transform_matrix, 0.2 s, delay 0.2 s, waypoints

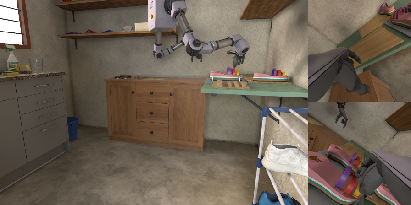R 494 -266 971, 12 33 -94, 47 81 35, 0, tips 21 44 81, 21 49 125, 5 43 75, -11 40 67, -27 38 60. L 441 300 1018, 0 0 -100, -94 35 0, 48, tips 15 -3 125, 24 -89 126, 5 -43 74, -11 -40 66, -27 -38 59. Base. Camera -425 -1639 1049, 21 95 -22, 98 -22 0
right matrix: -0.873 0.473 0.118 0.494 0.484 0.810 0.331 -0.266 0.061 0.346 -0.936 0.971; gripper: 0.000; thumb: 0.021 0.044 0.081; index: 0.021 0.049 0.125; middle: 0.005 0.043 0.075; ring: -0.011 0.040 0.067; little: -0.027 0.038 0.060
left matrix: -0.347 -0.938 0.003 0.441 -0.938 0.347 0.005 0.300 -0.006 -0.001 -1.000 1.018; gripper: 0.048; thumb: 0.015 -0.003 0.125; index: 0.024 -0.089 0.126; middle: 0.005 -0.043 0.074; ring: -0.011 -0.040 0.066; little: -0.027 -0.038 0.059
base: 0.000 0.000 0.000

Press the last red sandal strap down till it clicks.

right matrix: -0.872 0.477 0.111 0.490 0.486 0.812 0.325 -0.266 0.065 0.337 -0.939 0.959; index: 0.020 0.046 0.125; ring: -0.011 0.039 0.067; little: -0.027 0.037 0.060
left matrix: -0.347 -0.938 0.002 0.440 -0.938 0.347 0.006 0.301 -0.006 0.001 -1.000 1.017; index: 0.025 -0.089 0.126; ring: -0.011 -0.040 0.065; little: -0.027 -0.038 0.058
